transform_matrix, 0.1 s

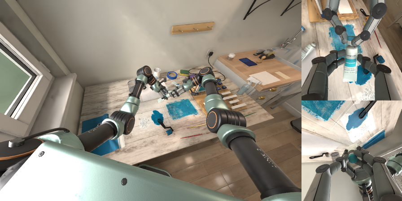R 624 -14 199, -22 73 -65, -94 3 35, 9, tips 0 -13 145, 12 13 146, -12 12 146. L 610 24 173, 0 -66 -75, -98 -17 14, 25, tips 0 20 145, 12 -21 145, -12 -23 145. Base. Head 14 52. Camera 129 18 726, 59 15 -79, 24 -97 0
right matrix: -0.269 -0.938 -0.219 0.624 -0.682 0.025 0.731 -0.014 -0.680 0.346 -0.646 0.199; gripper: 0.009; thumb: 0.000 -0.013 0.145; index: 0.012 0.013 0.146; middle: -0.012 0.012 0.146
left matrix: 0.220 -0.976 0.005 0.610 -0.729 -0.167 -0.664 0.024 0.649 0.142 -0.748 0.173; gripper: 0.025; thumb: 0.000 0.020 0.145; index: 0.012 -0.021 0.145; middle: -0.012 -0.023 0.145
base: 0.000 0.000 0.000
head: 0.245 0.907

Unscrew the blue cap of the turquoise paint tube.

right matrix: -0.273 -0.937 -0.217 0.625 -0.682 0.029 0.731 -0.015 -0.679 0.347 -0.647 0.199; gripper: 0.000; thumb: 0.000 0.002 0.138; index: 0.012 0.000 0.141; middle: -0.012 0.000 0.141
left matrix: 0.220 -0.975 0.004 0.610 -0.730 -0.167 -0.663 0.025 0.647 0.143 -0.749 0.173; gripper: 0.010; thumb: 0.000 -0.005 0.133; index: 0.012 -0.002 0.138; middle: -0.012 -0.005 0.139
